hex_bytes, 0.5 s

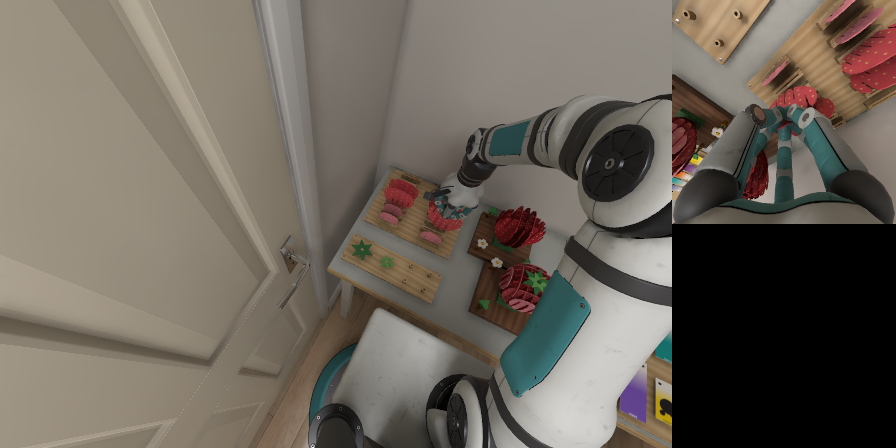R 319 685 433, 0 100 0, 58 0 81, 8, tips 0 -10 147, 9 -3 148, 7 11 147, -7 11 148, -10 -3 148. Base. Camera 831, 0 87 50, 100 0 0

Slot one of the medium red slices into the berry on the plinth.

6A48F96087FD803C77FFF8007FA7F080D8067FD8008008007FE7FF7F37F48107FB800800800
